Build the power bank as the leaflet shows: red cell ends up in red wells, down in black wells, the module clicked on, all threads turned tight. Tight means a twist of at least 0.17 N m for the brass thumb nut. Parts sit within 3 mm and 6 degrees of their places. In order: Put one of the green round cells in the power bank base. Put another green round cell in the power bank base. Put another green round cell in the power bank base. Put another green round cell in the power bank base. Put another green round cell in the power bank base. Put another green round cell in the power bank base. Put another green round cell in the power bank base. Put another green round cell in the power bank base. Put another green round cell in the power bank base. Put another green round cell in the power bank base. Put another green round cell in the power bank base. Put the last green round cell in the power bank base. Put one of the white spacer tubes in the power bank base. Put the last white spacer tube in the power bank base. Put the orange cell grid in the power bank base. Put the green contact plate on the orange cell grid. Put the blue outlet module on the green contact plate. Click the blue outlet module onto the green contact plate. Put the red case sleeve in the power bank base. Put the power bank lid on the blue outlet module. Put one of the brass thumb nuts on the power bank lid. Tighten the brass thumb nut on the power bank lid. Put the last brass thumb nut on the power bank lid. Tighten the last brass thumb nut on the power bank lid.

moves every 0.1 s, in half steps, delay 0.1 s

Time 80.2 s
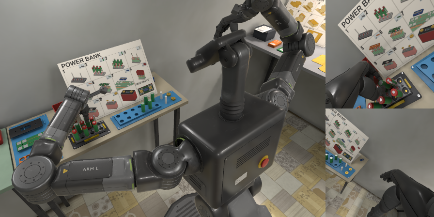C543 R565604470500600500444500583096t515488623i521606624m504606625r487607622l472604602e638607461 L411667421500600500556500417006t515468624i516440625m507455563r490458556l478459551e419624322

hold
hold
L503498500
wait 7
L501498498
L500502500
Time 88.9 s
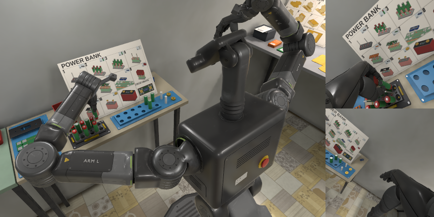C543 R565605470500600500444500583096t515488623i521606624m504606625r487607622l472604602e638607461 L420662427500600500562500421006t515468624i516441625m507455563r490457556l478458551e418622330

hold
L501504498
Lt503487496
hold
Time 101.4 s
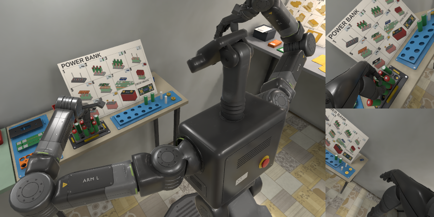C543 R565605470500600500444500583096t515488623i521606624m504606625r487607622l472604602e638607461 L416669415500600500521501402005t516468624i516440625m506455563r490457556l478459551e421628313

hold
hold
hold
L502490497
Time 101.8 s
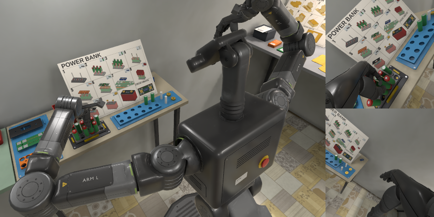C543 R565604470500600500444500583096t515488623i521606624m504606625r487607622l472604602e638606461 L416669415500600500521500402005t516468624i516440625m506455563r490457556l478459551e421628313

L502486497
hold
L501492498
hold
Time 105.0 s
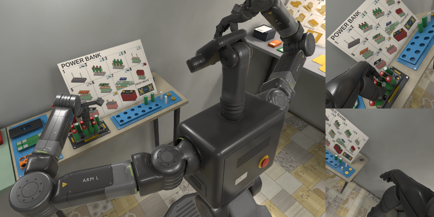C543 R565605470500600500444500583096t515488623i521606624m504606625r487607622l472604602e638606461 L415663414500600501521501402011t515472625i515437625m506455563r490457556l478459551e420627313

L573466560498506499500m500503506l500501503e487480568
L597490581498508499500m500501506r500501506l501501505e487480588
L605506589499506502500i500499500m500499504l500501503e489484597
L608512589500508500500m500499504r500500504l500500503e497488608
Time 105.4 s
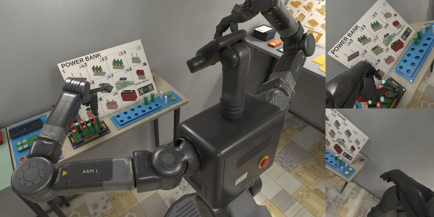C543 R565605470500600500444500583096t515488623i521606624m504606625r487607622l472604602e638607461 L430658426500600500517500402012t515473624i515434625m506457570r490459562l478460556e418623329

L607514588500508500500m500500502l500500502e505488614
L605512587500506500500m500500502r500500502e512490614
L606514585502506501500m500500502r500500502l501500502e521490616
L606512585503506500500
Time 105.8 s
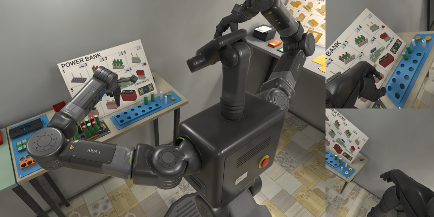C543 R565605470500600500444500583096t515488623i521606624m504606625r487607622l472604602e638606460 L451661444500600499513499401013t515473624i515433625m507457572r490459565l478460558e420621352

L603514585503508500500
L592522577l500501501
L574532561500504500500
L543544532e522516547
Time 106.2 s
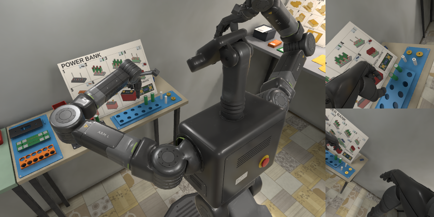C543 R565605471500600500444500583096t515488623i521606624m504606625r487607622l472604602e638606460 L468664459500600500509500400013t515473624i515433625m507457574r490459566l479461559e426621369

L516548509e506520515
L500532497e497514498
L498512496
hold
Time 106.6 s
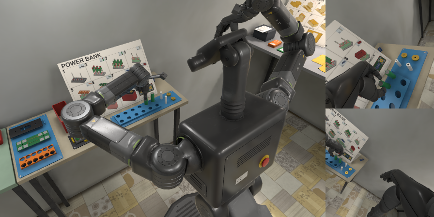C543 R565605470500600500444500583096t515488623i521606624m504606625r487607622l472604602e638606461 L474673464500600499508500400013t515473624i515433625m507457574r490459566l479461560e429624375

hold
hold
hold
hold
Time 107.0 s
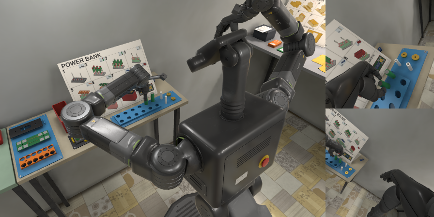C543 R565605471500600500444500583096t515488623i521606624m504606625r487607622l472604602e638606460 L474673464500600500508500400013t515473624i515433625m507457574r490459566l479461560e429624375

hold
hold
L498498496
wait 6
Lt500495500i500505500
hold
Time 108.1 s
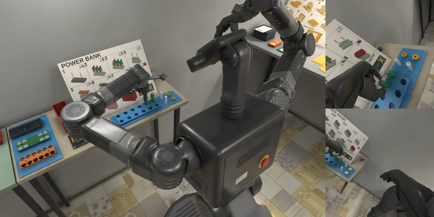C543 R565605471500600500444500583096t515488623i521606624m504606625r487607622l472604602e638606461 L474673463500600500508500400013t515473624i515433625m507457574r490459566l479461560e429624375

Lt500495500i500505500
Lt500495500i500506500
Lt500498499i500503499
Lt501493497i501508497m500500499r500500499l500499498
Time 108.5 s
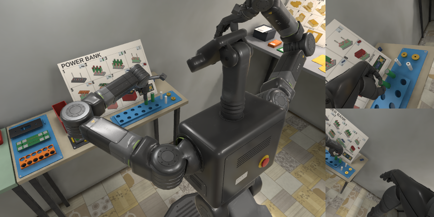C543 R565605471500600500444500583096t515488623i521606624m504606625r487607622l472604602e638606461 L474673463500600500508500400006t515468625i515438626m507457574r490459566l479461560e429624375

Lt501487495i502512495m500500497r500500497l501500497
Lt501485495i502513495l501499497
L500498497m500500497r500500497l501499497
L500498497500502500500m500500497r500500497
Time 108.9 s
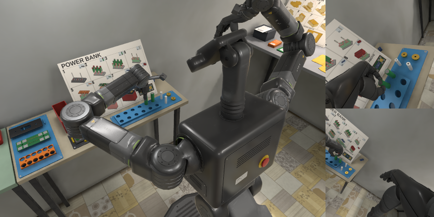C543 R565605471500600500444500583096t515488623i521606624m504606625r487607622l472604602e638606461 L474673463500600500508500400004t515467624i516440625m507457571r490459563l479461557e429625375

Lt502486496m500500497l500500498
Lm500500497r500500497l500500498
hold
L500496497m500500497r500500497l500499498
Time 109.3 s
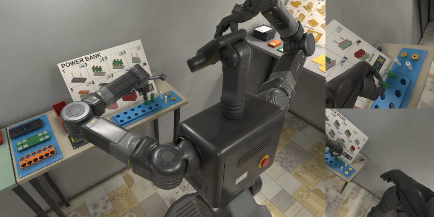C543 R565605471500600500444500583096t515488623i521606624m504606625r487607622l472604602e638606461 L474673463500600499507499400004t515467624i516440625m507456568r490459560l479460554e429625375

L500482497
L500458497m500500497r500499498l500499498
L498428499
L500404497
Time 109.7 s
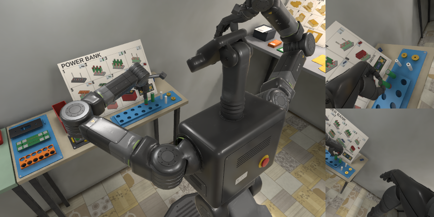C543 R565605471500600500444500583096t515488623i521606624m504606625r487607622l472604602e638606461 L474668463500600499507500400004t515467624i516439625m507456565r490459558l478459552e429621375

L483404482t501487496m500499498r499499499l500499499
L453424452e478468446
L423454427e460488410
L406476409501502498500e456504389
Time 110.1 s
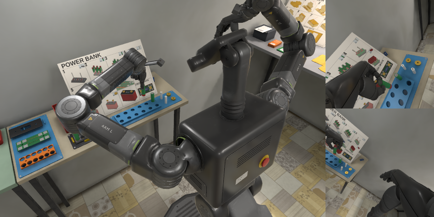C543 R565605471500600500444500583096t515488623i521606624m504606625r487607622l472604602e638606460 L468652458500600500507500400005t515467624i516439625m507455563r490458556l478458551e425615366

L399492404e461518383
L399496404500502500500e469522379
L403498407e479522384
L401498405e488522386
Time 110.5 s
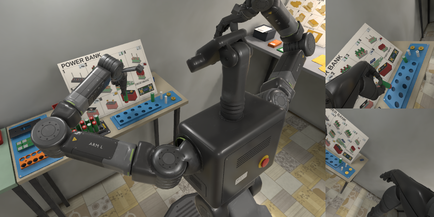C543 R565605470500600500444500583096t515488623i521606624m504606625r487607622l472604602e638607461 L448650440500600501506501400005t515467624i516439625m507455563r490458556l478458551e419619342

L399496409500502500500e497518390
L395494411
L393494417
L389494421497502500500
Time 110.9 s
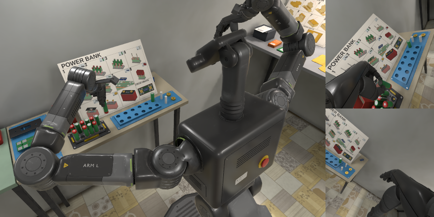C543 R565604470500600500444500583096t515488623i521606624m504606625r487607622l472604602e638606461 L428649422500600501505501400005t515467624i516439625m507455563r490458556l478458551e419623321

L397502430
L413518442
L440542460
L470564480
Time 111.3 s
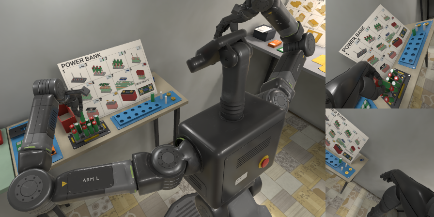C543 R565605470500600500444500583096t515488623i521606624m504606625r487607622l472604602e638607461 L408652409500600500504500400005t515467624i516439625m507455563r490458556l478458551e421626312

L494574495
L503572500
L504552501
L503524500
